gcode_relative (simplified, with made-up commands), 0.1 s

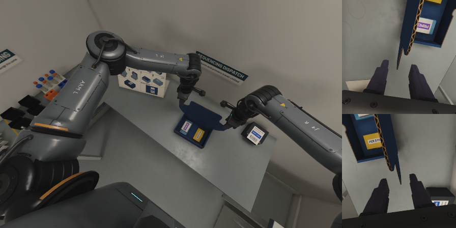R 548 -136 1040, 0 0 -100, 100 -2 0, 41. L 550 147 1039, -1 0 -100, -100 0 1, 40. Base. Camera 209 30 1664, 33 20 -92, 53 -85 0

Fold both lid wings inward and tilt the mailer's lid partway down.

T1 G91 G1 X-0.1 Y-0.1 Z-0.4 A0.0 B0.0 C0.0 S39.7
T2 G91 G1 X0.0 Y-0.2 Z-0.4 A0.0 B0.0 C0.0 S40.9
